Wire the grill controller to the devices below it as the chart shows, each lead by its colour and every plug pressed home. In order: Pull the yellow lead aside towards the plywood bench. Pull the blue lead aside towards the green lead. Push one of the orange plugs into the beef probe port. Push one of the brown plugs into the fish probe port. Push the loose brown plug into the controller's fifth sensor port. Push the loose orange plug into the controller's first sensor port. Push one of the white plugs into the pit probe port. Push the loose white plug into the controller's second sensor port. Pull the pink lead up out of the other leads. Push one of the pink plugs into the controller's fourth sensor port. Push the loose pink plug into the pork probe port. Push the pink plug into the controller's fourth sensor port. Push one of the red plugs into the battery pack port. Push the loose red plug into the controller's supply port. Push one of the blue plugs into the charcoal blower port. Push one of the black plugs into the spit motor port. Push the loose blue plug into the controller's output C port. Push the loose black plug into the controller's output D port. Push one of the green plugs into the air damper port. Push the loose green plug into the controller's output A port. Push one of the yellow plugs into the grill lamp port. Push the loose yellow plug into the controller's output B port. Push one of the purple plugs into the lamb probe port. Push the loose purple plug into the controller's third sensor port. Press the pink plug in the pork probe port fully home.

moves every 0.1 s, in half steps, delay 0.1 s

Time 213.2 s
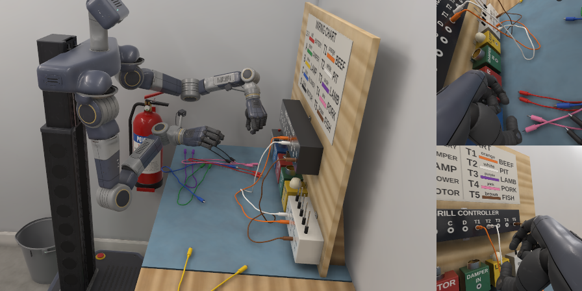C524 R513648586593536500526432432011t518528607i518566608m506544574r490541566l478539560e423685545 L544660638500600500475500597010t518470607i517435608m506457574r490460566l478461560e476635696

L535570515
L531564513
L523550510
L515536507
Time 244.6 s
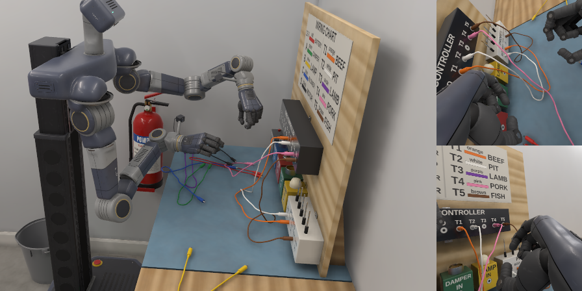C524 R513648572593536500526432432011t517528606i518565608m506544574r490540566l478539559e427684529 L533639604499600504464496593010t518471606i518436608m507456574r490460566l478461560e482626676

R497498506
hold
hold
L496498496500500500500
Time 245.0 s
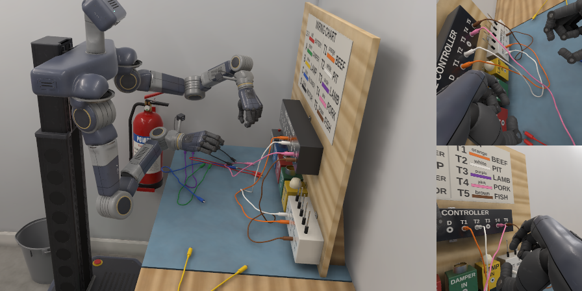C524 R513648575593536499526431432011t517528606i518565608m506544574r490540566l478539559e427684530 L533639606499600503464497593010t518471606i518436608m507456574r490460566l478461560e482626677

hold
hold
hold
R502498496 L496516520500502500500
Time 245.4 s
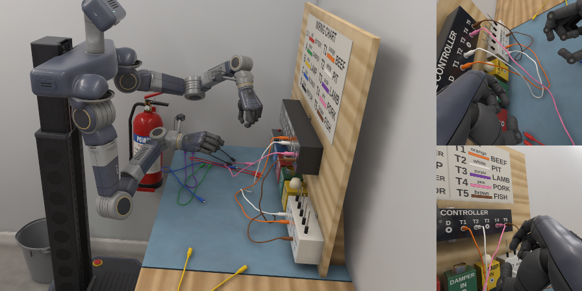C524 R513648575593536500527431432011t517528606i518565608m506544574r490540566l478539559e427684530 L533639606499600503464497593010t518471606i518436608m507456574r490460566l478461560e482626677

R509498495 L496534542500504500500
L498550566500506500500
L503564581500506500500
L508576589498508500500
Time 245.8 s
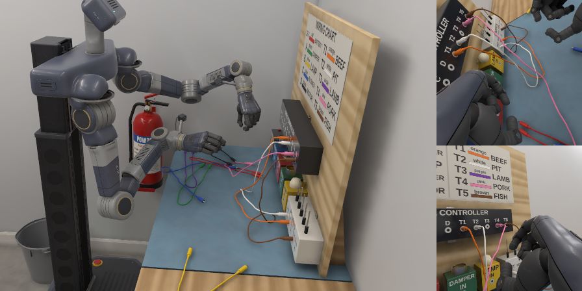C524 R514648574593536500526432432011t517528606i518565608m506544574r490540566l478539559e428684530 L533648617499600503467497594010t518471606i518436608m507456574r490460566l478461560e478632682

R498500500 L518582588498508500500e463536533
L533584581498508498500
L545582573498508498500
L555574553498506500500
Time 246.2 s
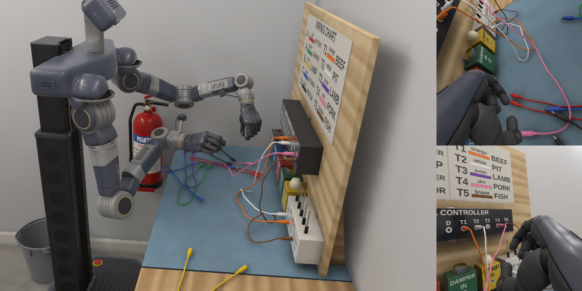C524 R514648574593536500526431432011t517528606i518565608m506544574r490540566l478539559e428684530 L539666636500600501472499596010t518471606i518436608m507456574r490460566l478461560e470641689

L561564534498504500500
L557546517
L544526504
L522510498
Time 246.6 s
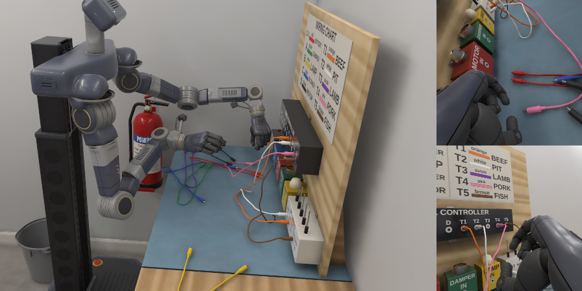C524 R514648574593537499527431432011t517528606i518565608m506544574r490540566l478539559e428684530 L552679643499600499475500597010t518471606i518436608m507456574r490460566l478461560e474640683

hold
hold
L498498500500502498500
hold
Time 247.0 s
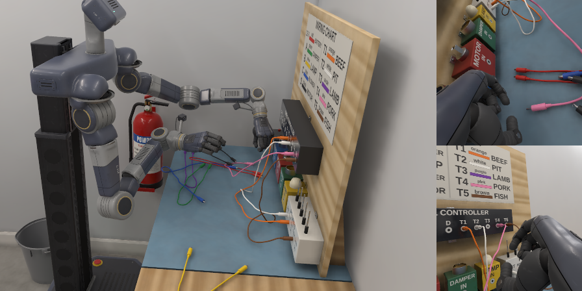C524 R514648574593536500526431432011t517528606i518565608m506544574r490540566l478539559e428684530 L554680643500600500475500597010t518471606i518436608m507456574r490460566l478461560e476639681

hold
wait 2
L498496498
L498496498
hold
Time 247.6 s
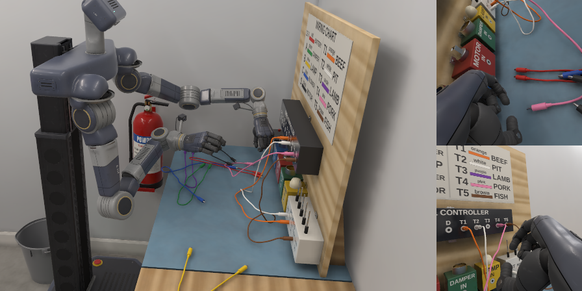C524 R514648574593536500526431432011t517528606i518565608m506544574r490540566l478539559e428684530 L554680643500600500476500597010t518471606i518436608m507456574r490460566l478461560e476638680

hold
L487508493
L477520486500504500500
L475536484500508500500
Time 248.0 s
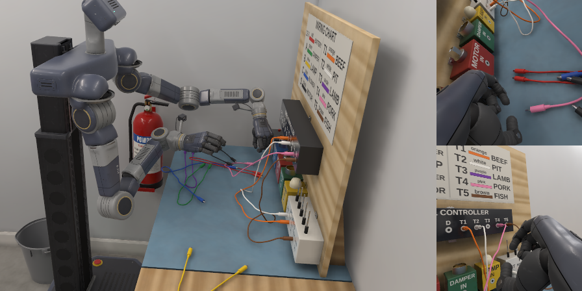C524 R514648574593536500526431432011t517528606i518565608m506544574r490540566l478539559e428684530 L553682641500600500476500597010t518471606i518436608m507456574r490460566l478461560e476639681

L477546484500508500500
L483550488
L488546495500502500500e492516497
L494536497
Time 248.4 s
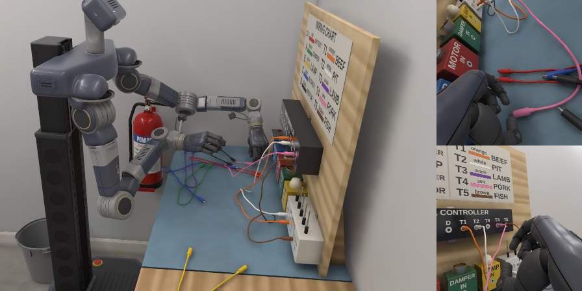C524 R514648574593536500527432432011t517528606i518565608m506544574r490540566l478539559e428684530 L549692639500600500481500598010t518471606i518436608m507456574r490460566l478461560e473646680

L496526500
L498518498
L498510498
L498504498
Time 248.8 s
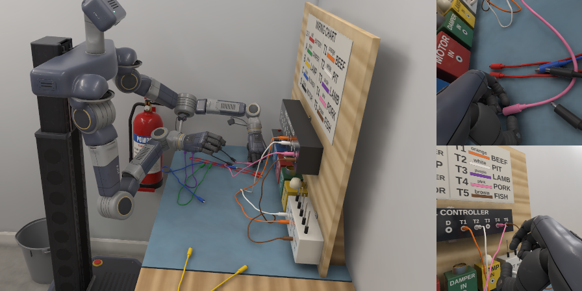C524 R514648574593536500526431432011t517528606i518565608m506544574r490540566l478539559e428684530 L548697639500600500481500598010t518471606i518436608m507456574r490460566l478461560e472647680

L498500500
Lt500496500i500504500
Lt499495500i500505500
hold
Li501505500
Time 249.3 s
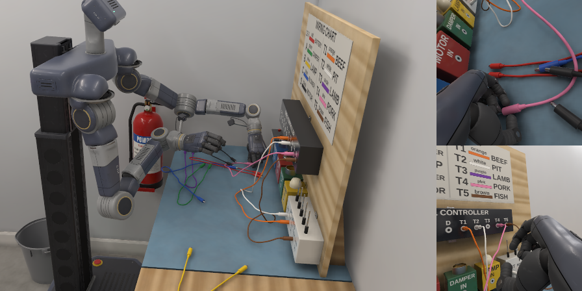C524 R514648574593536500526431432011t517528606i518565608m506544574r490540566l478539559e428684530 L548698639500600500481500598004t517467607i518440608m507456574r490460566l478461560e472648679

Lt500501500
Lt501500498i501503498
Lt501492495i501507495m500500498r500499498l501499498
Lt502485491i502512492m500500497r500500497
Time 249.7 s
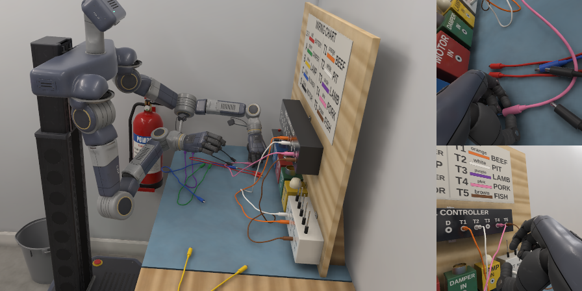C524 R514648574593536500526431432011t517528606i518565608m506544574r490540566l478539559e428684530 L548698639500600500481500598003t517468606i519443608m507456574r490460566l478461560e472648679

Lt502485492m500500497r500500497l501500497
Lt502485493i502514493m500500497r500500497l501500497
Lm500500497r500500497
Lt502485493i501514492m500500497r500500497l500500498
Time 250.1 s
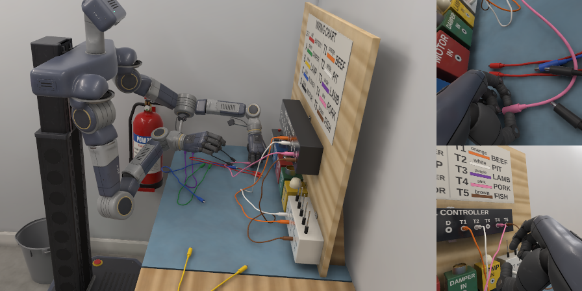C524 R514648574593536500526431432011t517528606i518565608m506544574r490540566l478539559e428684530 L548698639500600500481500598000t518464605i521444606m507456570r490460563l479461556e472648679

Lm500500497r500500497l500500498
hold
Lt502485492m500500497r500499497l500499498
L496498500
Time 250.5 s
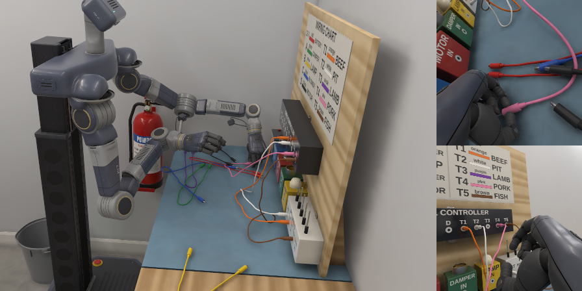C524 R514648574593536500526431432011t517528606i518565608m506544574r490540566l478539559e428684530 L548698639500600500481500598000t518464605i519444607m507456566r490460559l479460554e472648679

L492488499
L486476497m500499498r500499499l500499499
L479462492
L475454486
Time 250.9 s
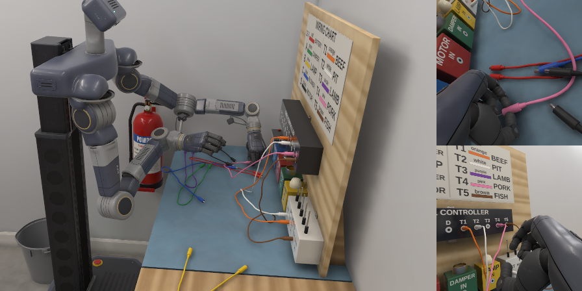C524 R514648574593536500527431432011t517528606i518565608m506544574r490540566l478539559e428684530 L547695639500600500481500598000t518464605i519444607m507456564r490459557l478459552e471648681

L472444475502498500500i503515491r500499499l500499499
L471436461e497488514
L471432445502496500500
L474432431502496500500
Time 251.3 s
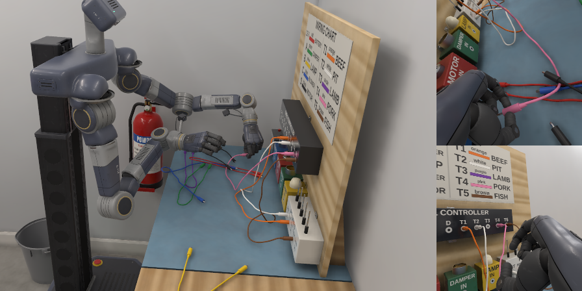C524 R514648574593536500526431432011t517528606i518565608m506544574r490540566l478539559e428684530 L542684634500600501480499598000t518464605i519444607m507455563r490458556l478458551e469647684

L479438422502496500500
L484444416502494500500
L486450412502494500500
L488456409500494502500e534472461
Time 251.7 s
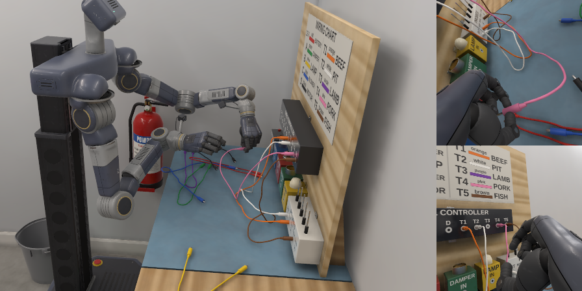C524 R514648574593536500526431432011t517528606i518565608m506544574r490540566l478539559e428684530 L537670617500600502476498597000t518464605i519444607m507455563r490458556l478458551e473644681

L489460407500494500500e534470457
L491464407500494500500e533472449
L490470409500492500500e529474446
L492474415500490500500
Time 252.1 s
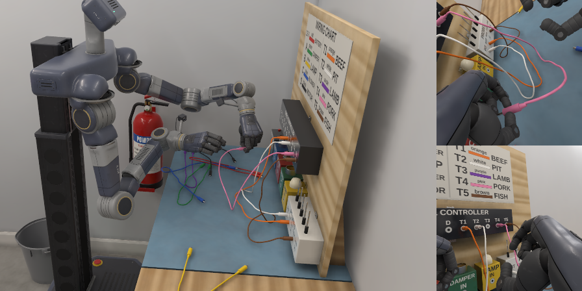C524 R514648574593536500526431432011t517528606i518565608m506544574r490540566l478539559e428684530 L535661597499600503472497596000t518464605i519444607m507455563r490458556l478458551e480638671

L491482427500492500500
L492486439500492498500
L490490453500494498500
L489494467500496500500
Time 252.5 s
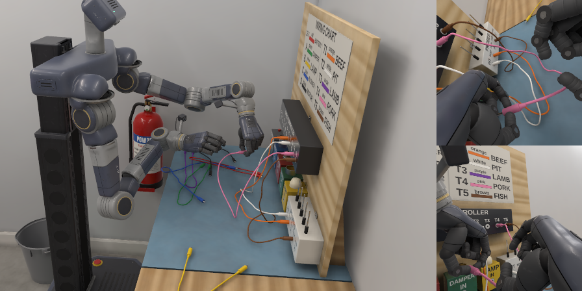C524 R514648574593536500526432432011t517528606i518565608m506544574r490540566l478539559e428684530 L534657580499600504465496594000t518464605i519444607m507455563r490458556l478458551e485634661

L494498483
hold
L498500500
hold
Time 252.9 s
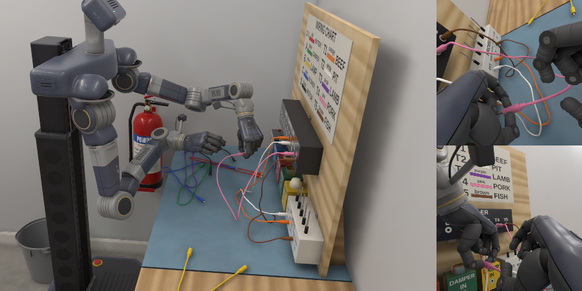C524 R514648574593536500526432432011t517528606i518565608m506544574r490540566l478539559e428684530 L533657576499600504464496593000t518464605i519444607m507455563r490458556l478458551e485633658

hold
hold
hold
L498500502i503515490r499499500
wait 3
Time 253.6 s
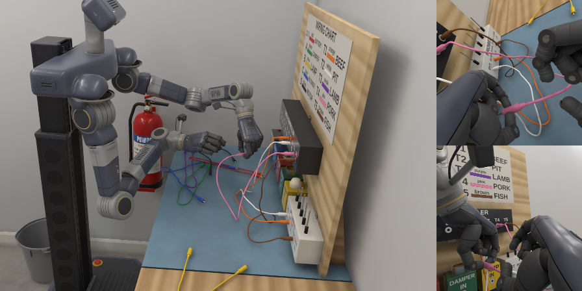C524 R514648574593536500526432432011t517528606i518565608m506544574r490540566l478539559e428684530 L533657576499600504464496593000t518464605i519444607m507455563r490457556l478458551e485633658

hold
R506506501502504498500
R518514504507508495500
R530520505509512489500 L498498502
R536524503511514487500
